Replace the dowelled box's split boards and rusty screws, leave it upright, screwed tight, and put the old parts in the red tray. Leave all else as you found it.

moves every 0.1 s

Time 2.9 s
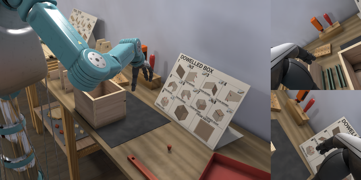C529 R507636500500600500556500583096t515488623i521606624m504606625e468582412 L428618539500600500444500417096t515512623i521394624m504394625e351603535

hold
R493501508501504506500 L496501508495495499500e498499506
R482502521504511516500 L490501519487487497500e493499515
R474502531506515523500 L486501528482481496500e490498520
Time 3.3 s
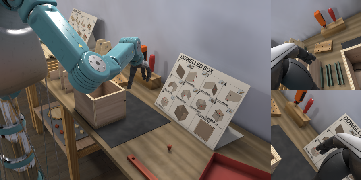C529 R501637505485599505563506577096t515488623i521606624m504606625e467585415 L426619544503599488455491411096t515512623i521394624m504394625e350603538

R471502533506516525500 L485502531481479496500e488497521
R472501532505516525500 L485502530481479497500e487496521
R472500531504516525500 L485502529481479497500e485497521
R472498531502517525500 L484502529481479496500e483497521
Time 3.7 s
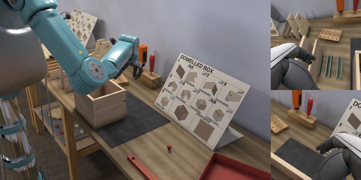C529 R488637519454587518574527562096t515488623i521606624m504606625e464594427 L420619555516592464482467407096t515512623i521394624m504394625e344602547

R471495532500517525500 L484503529481479496500e481497520
R471493532498516525500 L484503529481480496500e480496519
R472492531497516525500 L484503528481480496500e480495518
R474491529495517524500 L484503528481479496500e479495516
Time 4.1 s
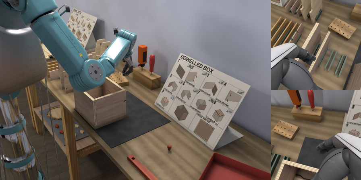C529 R475633533431566530572556542096t515488623i521606624m504606625e461600441 L414620567534578447506442419096t515512623i521394624m504394625e336600555

R474490528492517523500 L484503528481479496500e481496512
R475489526490517522500 L484503528480479496500e481496511
R476488525489517522500 L484504527480480496500e482497509
R478488523487518521500 L483504527481480497500e481496509
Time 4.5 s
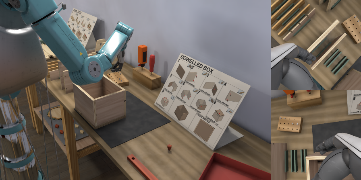C529 R465627545421547541556581515096t515488623i521606624m504606625e458602455 L408621578555559441523421443096t515512623i521394624m504394625e328599559

R480488520485518519500 L483504526481479497500e484498505
R482488518483518517500 L484503526481479496500e488500501
R483487517483517516500e499493528 L485503525481480496500
R488490513487513512500e505492518 L488503518486485497500
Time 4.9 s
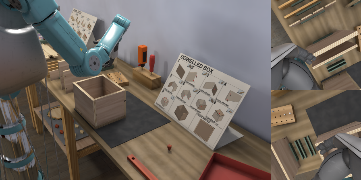C529 R457622553423538551534592483096t515488623i521606624m504606625e455601468 L402621589575539447531408476096t515512623i521394624m504394625e323598560

R495496506493506505500 L494502509494493499500
hold
R501500499500500500500
hold
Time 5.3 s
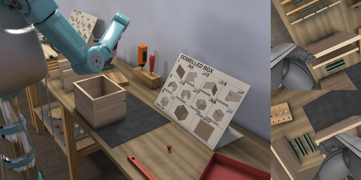C529 R457621553423538552531593479096t515488623i521606624m504606625e457600470 L402621590577538448531407479096t515512623i521394624m504394625e322599560

L500500500 B499500499
B496496489
B490491473
B483486457
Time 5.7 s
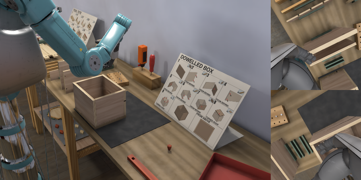C529 R461622545426538556530592477096t515488623i521606624m504606625e457600464 L408622585574537444530407477096t515512623i521394624m504394625e325599559

B477482445
B474480437
R499500499 B474480435
B476481440
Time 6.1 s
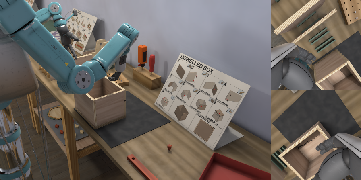C529 R472622511438538569525593472096t515488623i521606624m504606625e453600434 L428621560562538431525407472096t515512623i521394624m504394625e341599552

B480484449
B485488463
B492493480
hold
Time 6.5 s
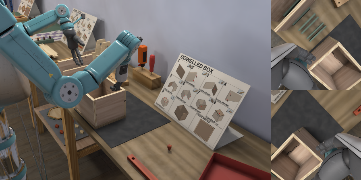C529 R476621493445538575522593470096t515488623i521606624m504606625e448600415 L436621546555538425522407469096t515512623i521394624m504394625e351599545

hold
hold
hold
hold
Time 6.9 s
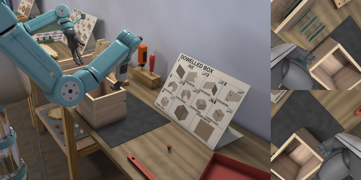C529 R476622495445538574523593470096t515488623i521606624m504606625e448600416 L436621548555538426522407470096t515512623i521394624m504394625e351599546

hold
hold
hold
hold
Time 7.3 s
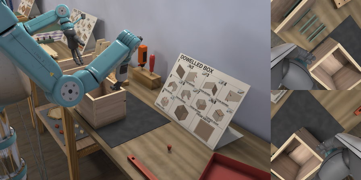C529 R476622495445538574523593470096t515488623i521606624m504606625e448600416 L436622548555538426522407470096t515512623i521394624m504394625e351599546

hold
hold
hold
R500499500e501504501 L500499500e501504501
Re502507501 L500499500e502507502
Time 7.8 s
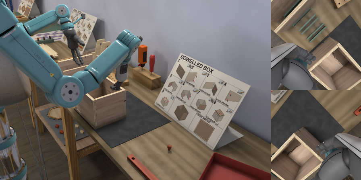C529 R476622494445538574523593469096t515488623i521606624m504606625e448600416 L436621547555538426522407470096t515512623i521394624m504394625e351599546

Re503509502 Le502509503
Re504510502 Le503510503
Re504511503 Le503511503
Re505513503 Le504513504
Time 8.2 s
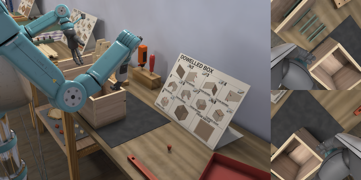C529 R476621495445538574523592469096t515488623i521606624m504606625e449605416 L436621547555538426522407470096t515512623i521394624m504394625e352603547

Re506514504 L500499500e505514505
Re506515505 Le506515505
Re507515506 Le506515505
Re507516506 Le507516505
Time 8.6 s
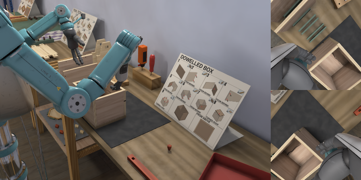C529 R476621494445538574523592469096t515488623i521606624m504606625e452611418 L436621548555538426523407470096t515512623i521394624m504394625e354610549

Re508516506 Le508516506
R500499500e512514502 Le508516506
Re516511497 Le508515507
Re517510495 Le506513509
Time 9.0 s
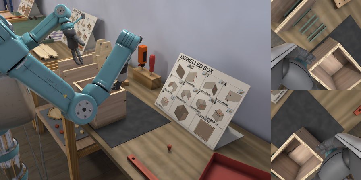C529 R476621494445538574523592469096t515488623i521606624m504606625e456617419 L436621548555538426523407470096t515512623i521394624m504394625e357616551

Re517509496 Le503511513
Re516509496 Le502510515
Re516509497 Le502509516
Re515509499 Le503509515
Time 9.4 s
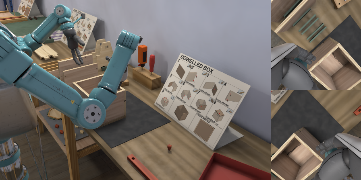C529 R476621495445538574523592469096t515488623i521606624m504606625e463621417 L436621547555538426523407469096t515512623i521394624m504394625e358621557

Re514509500 Le504509514
R500501500e513509501 Le504509512
Re511507500 L500500500e503507511
Re510505500 Le502505509
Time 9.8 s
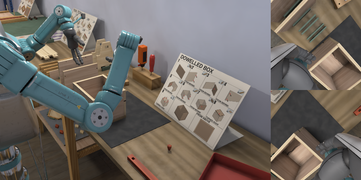C529 R476621494445538574523592469096t515488623i521606624m504606625e469625417 L436621548555538426523407469096t515512623i521394624m504394625e360624563

Re508504500 L500501500e502504507
Le501504505
hold
R500501500e503501499 Le501502502
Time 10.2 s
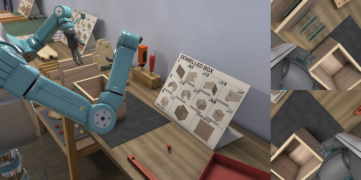C529 R476621495445538574523593470096t515488623i521606624m504606625e471626418 L436621548555538426522407470096t515512623i521394624m504394625e361626565

hold
R500501500
hold
hold
hold
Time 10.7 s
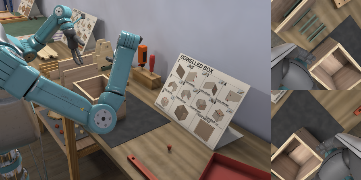C529 R476621494445538574523593470096t515488623i521606624m504606625e472626417 L436621548555538426522407470096t515512623i521394624m504394625e361626565

hold
Lt505497501i501496499m500499500
Lt529479502i504484492m500489498
Lt553446491i508471482m501472492
Lt551417470i511465473m501460482
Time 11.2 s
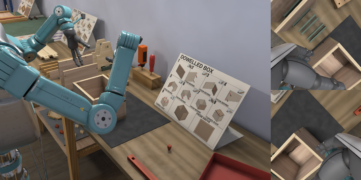C529 R476621494445538574523593470096t515488623i521606624m504606625e472626417 L436621547555538426522407470091t556481623i526376615m504375621e361626565

Lt529424464i509474478m501464477
Lt504449472m501478482
Lt495476485i503493491m501488488
Lt494489493
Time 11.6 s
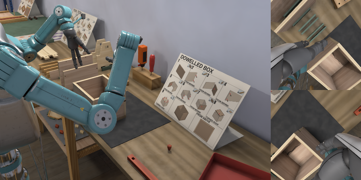C529 R476622494445538574523593470096t515488623i521606624m504606625e472626417 L436621547555538426522407470051t572416589i534356595m506344599e361626565

Lt496495497
Rt505503501i501504499m500501500
Rt529521502i504516492m500511498 Lt499499500
Rt553554491i508527484m501529491
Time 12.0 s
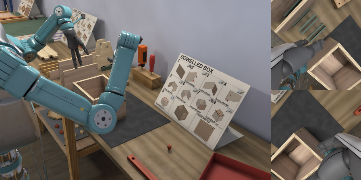C529 R476622494445538574523593470096t532498625i523613621m504612625e472626417 L436621548555538426522407470049t569413587i535354593m506343598e361626565

Rt551583470i511533476m501542479
Rt529576464i510528475m501538475
Rt504551472m501523481
Rt495524485i502507491m501510490
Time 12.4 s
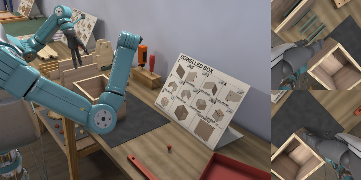C529 R476622494445538574523593470055t573580591i534645595m505656599e472626417 L436621548555538426522407470049t569412587i535354593m506343598e361626565

Rt495511493
Rt496505497
R501511504498500502500i500496504m500494507e501499496 L504511499498500502500i499505506m500506507e496498503
R501528508496500506500i499491509m500488513e504496490 L510528499495500506500i498511512m500512513e492494507
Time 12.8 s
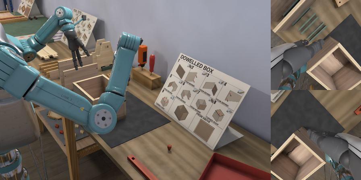C529 R476625496444538574521592468045t569587587i534641599m506654601e472626417 L437625547554537425524407471046t569412587i534356596m506346601e360626566

R502541511494500509500i499492508e506493488 L513541500494500509500i498511512m500512513e493491509
R503544512493501510500i499494505m500487511e507490492 L514544500493500510500i498513511m500514512e497490508
R504544512493501509500i499495503m500483513e504494501 L514544500493500509500i499511508m500512509e505494503
R503544511493501509500i499495503m500494505 L514544500493500509500t499499500i499505504m500505504e512501495
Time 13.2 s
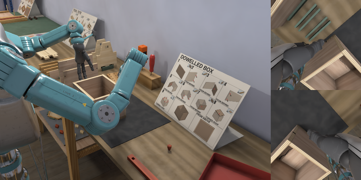C529 R477643500439537570508591459030t569587587i532628612m506636617e474623414 L443643547549536421537409481030t568412587i532372610m506363616e359622568

R501544512494501508500i499494503m500491506 L513544497495500508500t498498499i498514509m500516510
R498543513495501506500i501508493m500500499 L513543494496500506500t497498499i497522511m500526513
R497532509497500503500t499501500i501506495m500493504 L509532494498500504500m500524511
R498515504t497502499i500498500m500483508 L503515497t502502501i501496498m500495497
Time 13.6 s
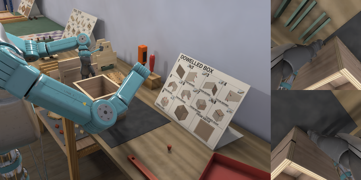C529 R476658505436536568500589454027t568588587i532628612m506631620e471626421 L447658545545536418544411486006t566410586i529392621m506386628e366625564

Rt495504498i498486507m500472511 Lt503502501
Rt495504498i498486506m500470509 L500500500
Rt495503498i498488504m500472505
R499500502t504497501i501507495m500522492 L502500499i500499499
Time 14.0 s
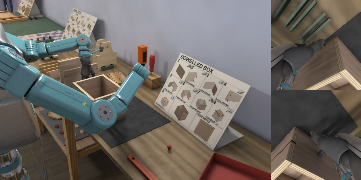C529 R476658505436536568501589453000t562592584i529611620m506600631e471627421 L447658545545536419544412485023t569412587i531379615m506370621e366626563

R495500508500501500500m500532489 L506500493
R491500514t505497502m500537485 L509500488500499500500
R491500513t503498501m500512494 L509500488
R493500509m500499500 L507500491
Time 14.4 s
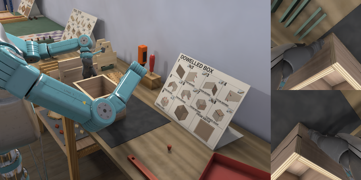C529 R473658509437536569500588453025t568588586i531622614m506635618e470627424 L450658541546536419544412485024t569412587i531378615m506368620e368626562

R496500505 L504500494
R497499504i500499501m500495503 L503500494m500503502
R496499505m500494503 L504500493m500505503
R496498506m500493504 L505499493
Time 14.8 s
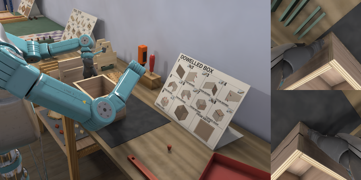C529 R472658510437538568501588452027t569587587i531624613m506635618e470627425 L451658540545538420546412484027t569412587i531376613m506365618e370626561

R495495507i500497502m500491505 L505496492m500508504
R495490507503500500500i500496502m500490506 L505491492498500496500i499504502m500509505
R493484506507500494500i499494503m499488507 L503485491502500491500i499505503m499511506
R491480504512500489500i499492504m499486508 L502480490507500485500i499507504m499514508
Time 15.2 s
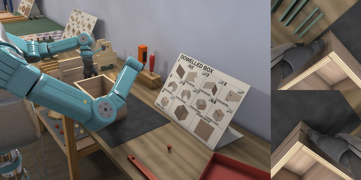C529 R472655511440540569508589455029t569587587i531626611m506637616e470627425 L451655539547540421541411479029t569412587i531373611m506362616e369626562

R489481503515500487500i499491505m499484509 L501480489509500482500i499509505m499516509
R490482504515500486500i499490506m499482510 L501483488508500481500i499510506m499518510
R490485505515500486500i499489506m500481510 L501485488508500481500i499511506m499519511
R489487505516499487500i499488507m500479511 L501487488508501481500i498512507m500521511
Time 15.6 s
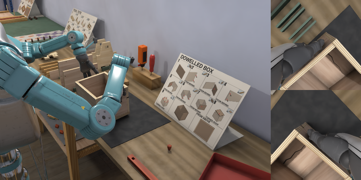C529 R471650510450542575529590469029t569587587i531626612m505637616e470629416 L450649538556542429520409463029t569412587i531373611m505362616e360628564

R488489505516498487500i499487507m501478511 L501488487508501481500i499513508m500523512
R488490505516498487500i499486507m500476512 L502490487507501480500i499514508m501524512
R487493506517498487500i499486507m501475512 L502493487507502480500i499515508m501525512
R487495506517498487500i499485508m501474512 L502495487508503480500i499516508m501526512
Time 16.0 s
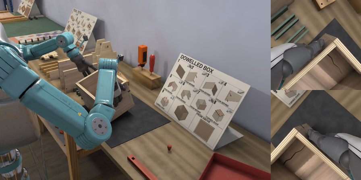C529 R470648509459541582550585483028t569587587i531625612m504636618e468631408 L449648537565541436501415447028t569412587i531374613m504364618e351631564

R487497506517497487500i499485508m502473512 L502497486508503480500i499516508m502527512
R488498506518497487500i499484508m502473512 L503498486507503479500i499516507m502527512
R488501507518496487500m503472512 L503501486507504479500i499516507m503527512
R487503508517495487500i498484507m503472512 L503503486507504479500i499516507m503528512
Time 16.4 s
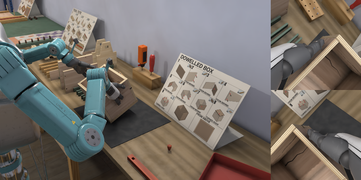C529 R469649509468536588569573495025t569587587i531623614m503633619e462635400 L449649537574536443484427433024t569412587i531378614m503368620e342635562

R487505508517495487500m504472512 L504505486507505479500m504527511
R488506508518495486500m504472511 L505506486508505479500m504527511
R489508509518494486500m505472511 L505508486508506479500m505527511
R489510509518494486500 L505510486508506479500m505527511
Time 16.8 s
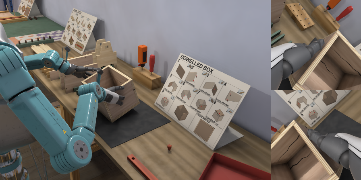C529 R470653508475528593584554506023t569587587i531621615m503631621e454641393 L448653538581528448469445422023t569412587i531379615m503369621e333641555

R490512510518494486500m506473510 L506513487508506479500m506528511
R490515510517494486500m506473510 L507515487508506480500
R491519510517493486500 L508519488509507480500m506527510
R491521510515493487500 L508521488508507481500i498512505
